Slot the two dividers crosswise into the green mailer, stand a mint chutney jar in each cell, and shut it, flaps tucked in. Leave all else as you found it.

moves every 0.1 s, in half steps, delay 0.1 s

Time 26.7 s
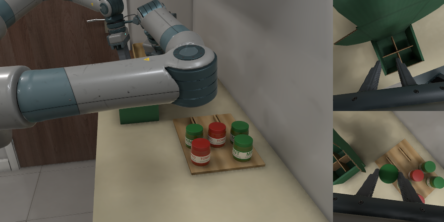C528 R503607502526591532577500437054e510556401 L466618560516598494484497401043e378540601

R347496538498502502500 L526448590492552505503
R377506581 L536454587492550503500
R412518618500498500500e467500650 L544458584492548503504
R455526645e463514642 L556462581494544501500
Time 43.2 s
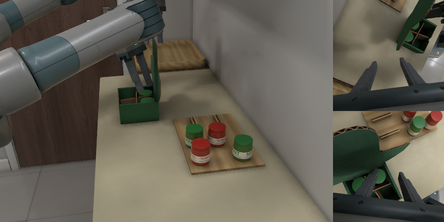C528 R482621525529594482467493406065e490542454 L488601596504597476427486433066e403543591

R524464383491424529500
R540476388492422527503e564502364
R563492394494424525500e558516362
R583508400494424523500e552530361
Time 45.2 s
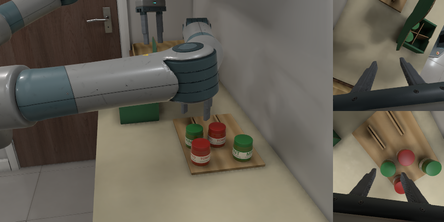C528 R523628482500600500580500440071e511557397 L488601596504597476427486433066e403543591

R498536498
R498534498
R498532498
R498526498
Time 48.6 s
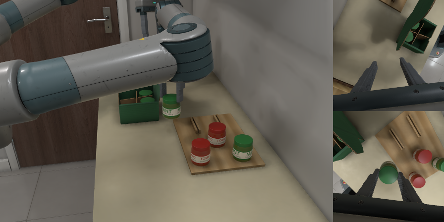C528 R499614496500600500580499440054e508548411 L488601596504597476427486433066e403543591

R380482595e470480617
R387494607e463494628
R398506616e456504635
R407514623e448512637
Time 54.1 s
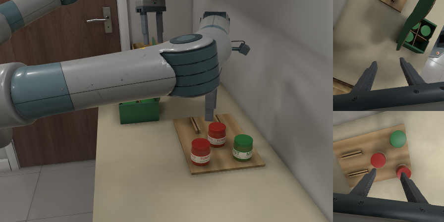C528 R540621471499600500466500406071e510551391 L488601596504597476427486433066e403543591

R617516443500556498500
R592510455500544498500
R554504473500526498500
R525500488
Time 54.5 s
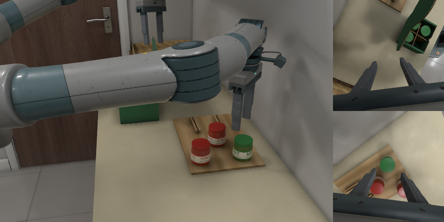C528 R557624463499600500441500419071e510553391 L489601596504597476427486433066e403543591

hold
hold
hold
hold
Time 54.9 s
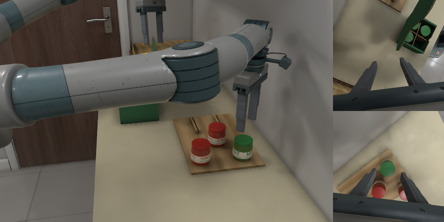C528 R558624462500600500440500420071e510553391 L488601596504597476427486433066e403543591

hold
R496498502
hold
hold
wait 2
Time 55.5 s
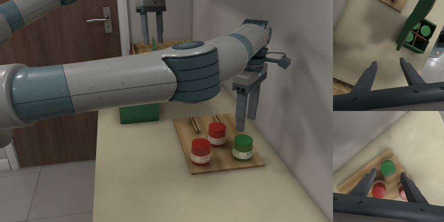C528 R558624463500600500440500420071e510553392 L488601596504597476427486433066e403543591

R498510498
R500520500
R500530500
R500534500
R498536500
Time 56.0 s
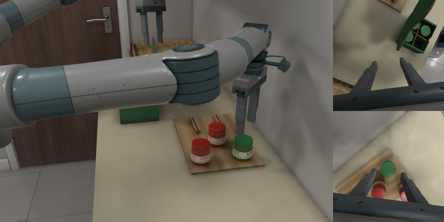C528 R558628463500600500440500420071e510556392 L488601596504597476427486433066e403543591

R498536498
R498534498
R498530498
R498526498
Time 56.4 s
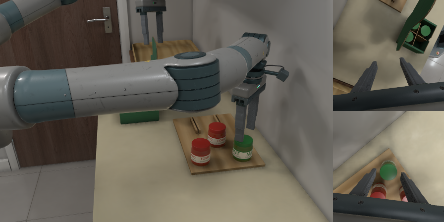C528 R558634463500600500440500420071e511559392 L489601596504597476427486433066e403543591

R498522498
R498516498
R498510498
hold
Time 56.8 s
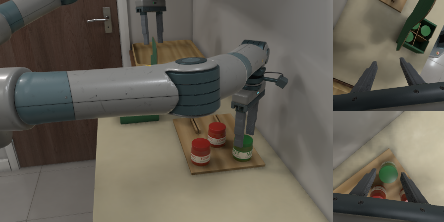C528 R558638463500600500440500420071e511561392 L489601596504597476427486433066e403543591

hold
hold
R498498500500502500460
R498498500500502500460
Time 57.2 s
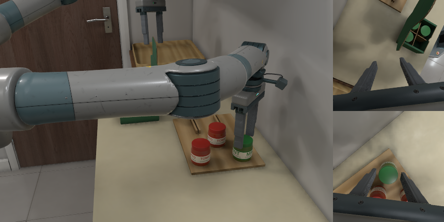C528 R558639463500600500440500420064e511561392 L488601596504597476427486433066e403543591

R498498500500500500460
R498498498500500500490
R498498498500500500490
R498498498500500500490
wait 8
R498466498e499482508
R490432501e496460504
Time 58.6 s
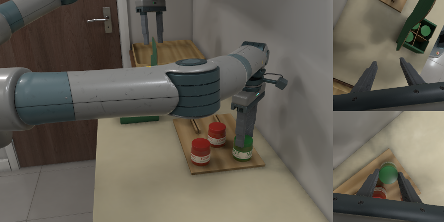C528 R558638463500600500440500420054e511561392 L489601596504597476427486433066e403543591

R465396511500498498500
R432384524500494500500
R399392541
R378412551500494500500
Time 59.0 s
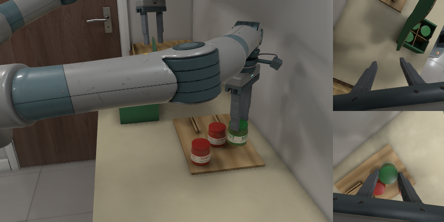C528 R550621466501600500442500419054e510551390 L488601596504597476427486433066e403543591

R363440561e494462519
R357464565e495468531
R352478568e496476543
R350484570e497482553
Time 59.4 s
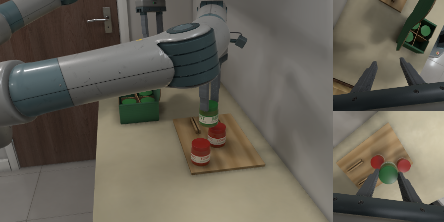C528 R526613477501600500443500418054e509544393 L488601596504597476427486433066e403543591

R350486572e496484565
R352488574e493480575
R357490581e488480591
R361492589e483482604
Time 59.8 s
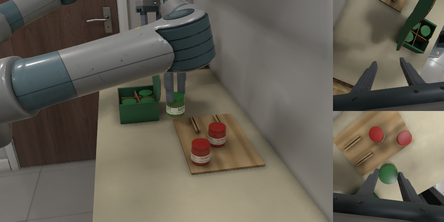C528 R501611490501600500443500418054e507540405 L488601596504597476427486433066e403543591

R373496600e477488621
R381500609e470492629
R392504620502502502500e462498636
R403506627
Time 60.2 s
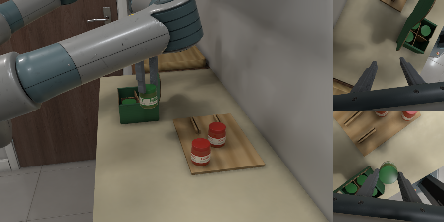C528 R481611508500600499443500418054e502538427 L488601596504597476427486433066e403543591

R418510636502504500500
R430514641
R443518646502504500500
R451518647e418532636
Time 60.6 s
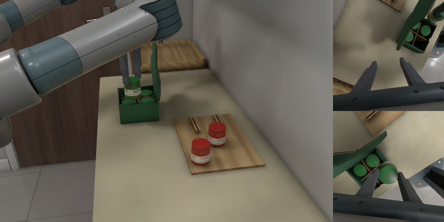C528 R468614532500600499441499419054e492540451 L488601596504597476427486433066e403543591

R462518630e419530620
R471514603502502498500
R486506562
R494500527
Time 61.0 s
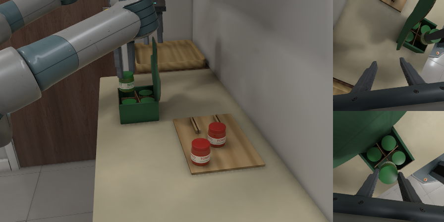C528 R462617552500600499440499420054e479544469 L488601597504597476427486433066e403543591

hold
hold
hold
hold
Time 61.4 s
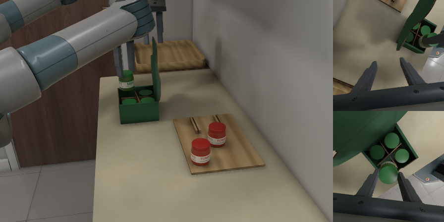C528 R462617553501600500440500420054e479545470 L489601596504597476427486433066e403543591

hold
R500506500
R500518504
R500536504
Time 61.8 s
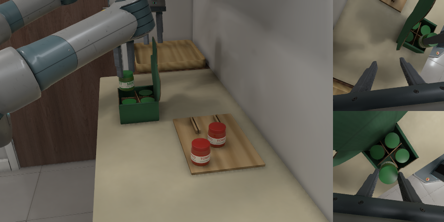C528 R462619554501600500440500420054e478546470 L488601596504597476427486433066e403543591

R500548500
R511552487
R522548476502500502500
R520540476
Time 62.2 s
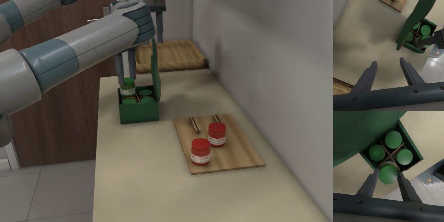C528 R464628553500600500440500420054e480551469 L488601597504597476427486433066e403543591

R511534485
R490532501e493520511
R479530510
R479534512
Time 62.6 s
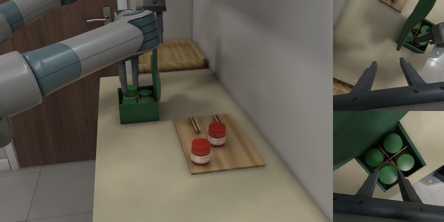C528 R464634552500600500440500420054e481555469 L488601596504597476427486433066e403543591

R486534505
R498530498
R500520496
R500510496
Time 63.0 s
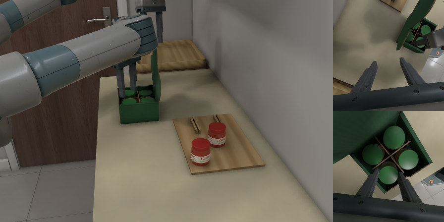C528 R463640553500600500440500420054e480558470 L489601596504597476427486433066e403543591

R498504498500500500510
R498502498500500500504
hold
hold
